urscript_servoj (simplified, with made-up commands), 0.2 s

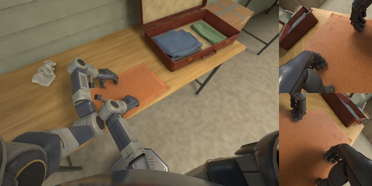R joints 80 -38 -106 72 -72 -73 74, 392 67 820, -1 0 -100, 83 -56 0, 55, tips 15 12 124, 21 82 125, 4 82 125, -13 82 122, -27 84 109. L joints -5 33 30 60 22 -86 -86, 544 185 824, 0 -1 -100, -43 91 -1, 56, tips 15 -11 124, 21 -82 125, 4 -82 125, -13 -83 122, -27 -85 109. Torso joints 656. Base. Head 0 60. Camera 100 2 1500, 50 0 -87, 0 -100 0
right: servoj([1.4024, -0.6669, -1.8440, 1.2579, -1.2586, -1.2691, 1.2884])
right: rq_move(108)
right: set_thumb([0.015, 0.012, 0.124])
right: set_index([0.021, 0.082, 0.125])
right: set_middle([0.004, 0.082, 0.125])
right: set_ring([-0.013, 0.082, 0.122])
right: set_little([-0.027, 0.084, 0.109])
left: servoj([-0.0928, 0.5734, 0.5159, 1.0485, 0.3804, -1.5064, -1.5064])
left: rq_move(107)
left: set_thumb([0.015, -0.011, 0.124])
left: set_index([0.021, -0.082, 0.125])
left: set_middle([0.004, -0.082, 0.125])
left: set_ring([-0.013, -0.083, 0.122])
left: set_little([-0.027, -0.085, 0.109])
set_torso([0.656])
set_base([0.000, 0.000, 0.0000])
set_head([0.0015, 1.0494])

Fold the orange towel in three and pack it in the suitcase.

right: servoj([1.4025, -0.6649, -1.8429, 1.2544, -1.2581, -1.2663, 1.2921])
right: rq_move(107)
right: set_thumb([0.015, 0.011, 0.124])
left: servoj([-0.0925, 0.5724, 0.5159, 1.0436, 0.3811, -1.5012, -1.5091])
left: rq_move(108)
left: set_middle([0.004, -0.081, 0.125])
left: set_little([-0.027, -0.084, 0.109])
set_base([0.000, 0.000, -0.0003])
